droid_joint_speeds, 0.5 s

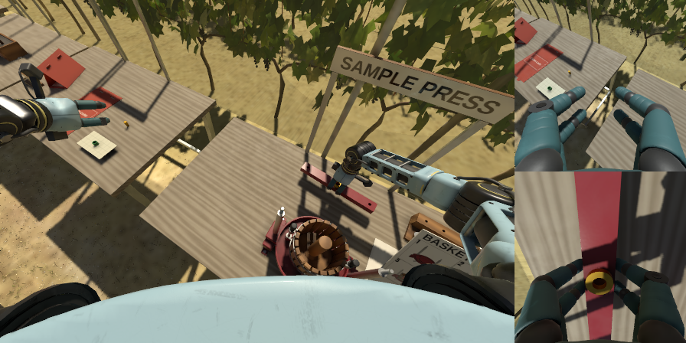R joints 44 48 -75 69 -112 61 64, 471 -346 65, 0 0 -100, -75 66 0, 33, tips 18 -26 130, 19 24 131, -19 24 131, -19 -26 131. L joints 61 97 -64 124 -120 43 -48, 523 398 435, 77 1 -64, 0 -100 0, 40, tips 19 28 131, 19 -28 131, -19 -28 131, -19 28 131. Torso joints 835. Base. Camera 123 -5 780, 52 -2 -86, -5 -100 0

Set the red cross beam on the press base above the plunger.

[0.06, 0.05, 0.01, 0.39, -0.08, 0.20, 0.34, 0.83, 0.000, 0.000, 0.000, 0.000, 0.000, 0.000, 0.000, 0.000, 0.000, 0.000, 0.000, 0.000, 0.00, -0.01, 0.00, 0.00, 0.00, 0.01, 0.00, 0.64, 0.000, 0.000, 0.000, 0.000, 0.000, 0.000, 0.000, 0.000, 0.000, 0.000, 0.000, 0.000, 0.000, 0.000, 0.000, 0.000]
